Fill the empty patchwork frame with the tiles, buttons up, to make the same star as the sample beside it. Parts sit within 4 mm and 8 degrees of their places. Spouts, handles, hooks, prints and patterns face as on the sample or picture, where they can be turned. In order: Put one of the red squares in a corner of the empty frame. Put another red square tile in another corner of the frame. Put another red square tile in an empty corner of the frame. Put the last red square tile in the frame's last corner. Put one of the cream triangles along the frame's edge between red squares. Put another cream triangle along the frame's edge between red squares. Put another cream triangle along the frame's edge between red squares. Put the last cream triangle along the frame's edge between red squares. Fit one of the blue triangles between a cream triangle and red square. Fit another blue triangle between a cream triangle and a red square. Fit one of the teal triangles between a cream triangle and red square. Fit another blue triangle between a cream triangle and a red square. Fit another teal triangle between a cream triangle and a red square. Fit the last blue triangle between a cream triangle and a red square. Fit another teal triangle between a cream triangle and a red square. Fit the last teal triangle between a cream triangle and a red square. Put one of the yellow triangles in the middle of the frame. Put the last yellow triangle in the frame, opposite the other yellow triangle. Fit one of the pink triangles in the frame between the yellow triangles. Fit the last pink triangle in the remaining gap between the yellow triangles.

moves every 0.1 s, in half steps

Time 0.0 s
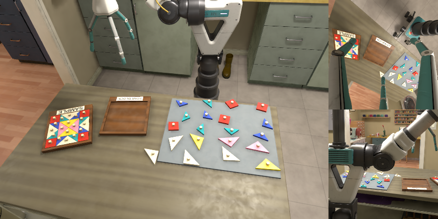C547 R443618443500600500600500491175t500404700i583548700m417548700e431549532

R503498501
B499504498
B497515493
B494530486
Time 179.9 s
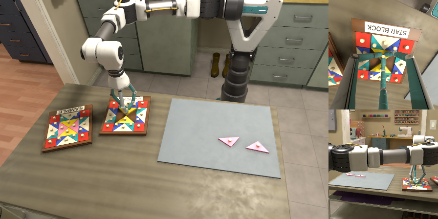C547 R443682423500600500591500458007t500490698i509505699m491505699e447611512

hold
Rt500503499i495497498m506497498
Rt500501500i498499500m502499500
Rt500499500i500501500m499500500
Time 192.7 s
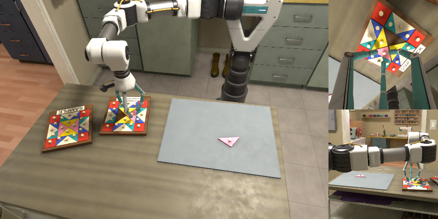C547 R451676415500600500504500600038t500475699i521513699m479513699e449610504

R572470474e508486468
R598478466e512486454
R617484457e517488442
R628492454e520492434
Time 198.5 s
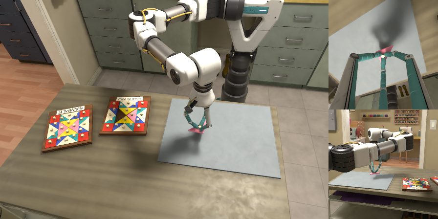C547 R517673388500600500459500591007t500489698i508505699m492505699e470604461

R363498550501454502500
R363496550500454500500
R363498551500454500500
R363496551501454502500
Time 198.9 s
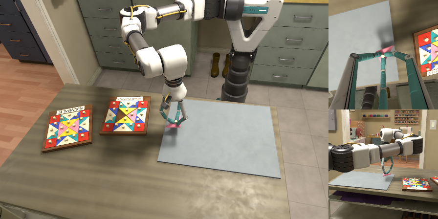C547 R494673396501600500437500578007t500489698i508505699m492505699e460606476

R363498550501454502500
R363498550501454502500
R363498551500454500500e468506576
R363498551500454500500e473504572
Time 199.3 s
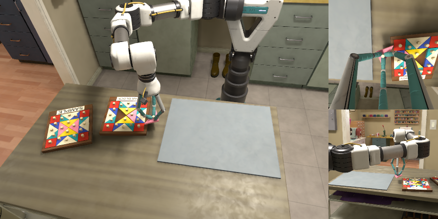C547 R472673404500600500419500559007t500489698i508505699m492505699e453608489

R363496551501454502500
R364496549501454502500
R375502548501454502500
R385508542500454500500
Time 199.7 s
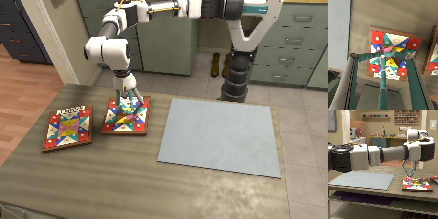C547 R450673412500600500407500537007t500489698i508505699m492505699e450609500

R406510535500456500500
R425512529501460502500
R450510521501468502500
R469508514501476502500
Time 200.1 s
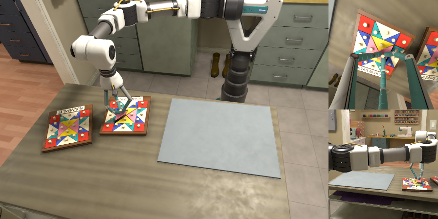C547 R438675416500600500401500517007t500489698i508505699m492505699e449610504

hold
R495500504
hold
hold
hold
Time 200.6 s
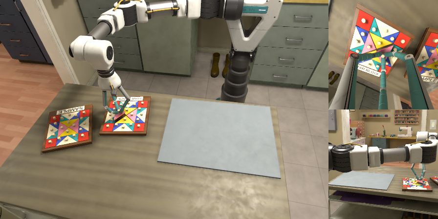C547 R436676417500600501401500512007t500489698i508505699m492505699e449610505

hold
hold
R504496501
R504494501
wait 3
Rt500505499i491494496m509494496
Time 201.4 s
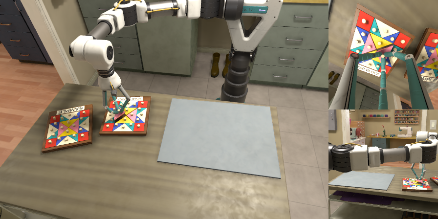C547 R436676416500600501401500512007t500489698i508505699m492505699e449610505

hold
R504498501
R503506503499502498500
R503516503499504498500
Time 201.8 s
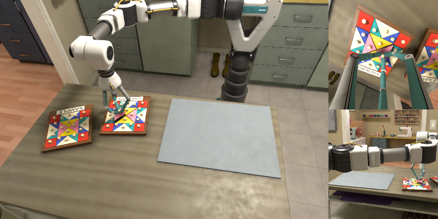C547 R437676416500600500401500513007t500488699i508504699m492504698e449610505

R501522504
R503522501498504501500
R503518501
R503514501
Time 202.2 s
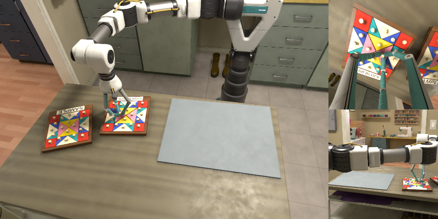C547 R437680416500600500401500515007t500488699i508504699m492504698e448612505

R503508503
R503506503t500507498i491496497m508495497
hold
R503500501
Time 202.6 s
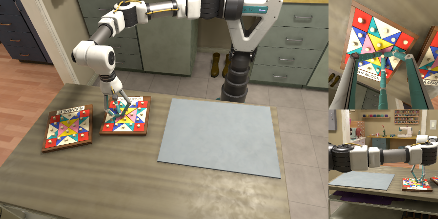C547 R437682417500600500401500515007t500489699i508504699m492504699e448612506

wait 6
Rt500503499i496497498m504497498
R501498502500498500500t500499500i500500501m500500501
Ri501501500m499500500
Rt500499500i501501500m499501500
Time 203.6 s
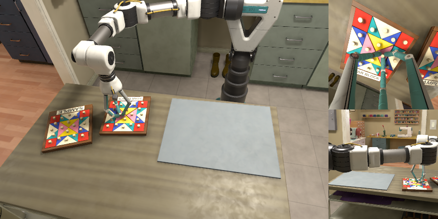C547 R436682416500600500401500514010t500487699i509505699m491505699e448612505

R503500501t500498500i502501500m498501500
Ri502501500m498502500
Rt500498500
Ri502501500m498501500
R503490501t500493500i508505500m493504500
R503476501t500486500i515509500m486508500
R503450501500502500500t500481500i517510500m484510500
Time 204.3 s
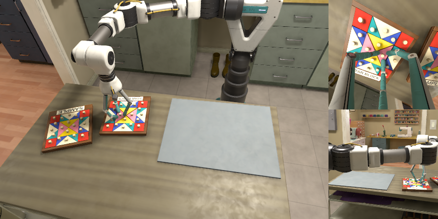C547 R436681416500600500401500514030t500478699i518511699m482510699e448612505

R503424503t500490501i510506501m490506501
R503398503t500498501i503502501m497502501e503468491
R505380503
R504372501t500501500
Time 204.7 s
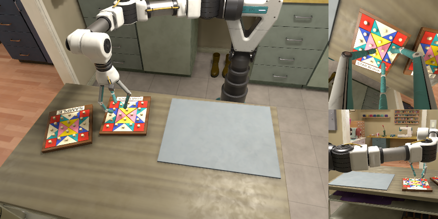C547 R436667416501600499401501515051t500468700i528516700m473516700e449608505

R503378501
R503396503
R503422503
R505448503
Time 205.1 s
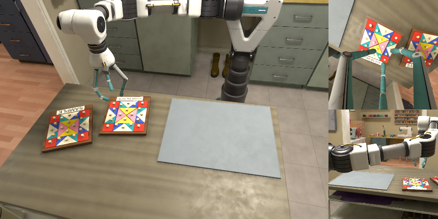C547 R436650416501600499401501515050t500469700i527516700m473516700e450602502

R503472501
R503486501
hold
hold
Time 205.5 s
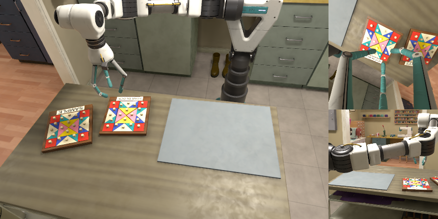C547 R436647417501600500401501515050t500469700i527516700m473516700e450601501

hold
hold
hold
hold
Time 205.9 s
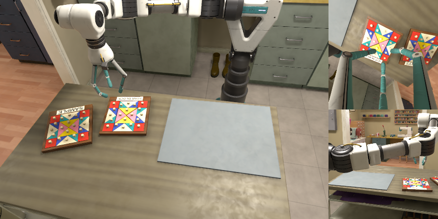C547 R436647417500600500401501515050t500469700i527516700m473516700e450601501

hold
hold
hold
hold
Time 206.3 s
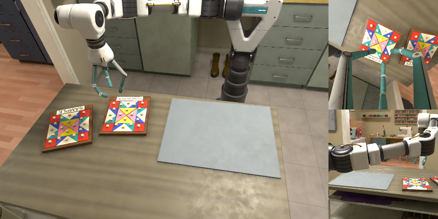C547 R436647416500600500401501515050t500469700i527516700m473516700e450601501

done
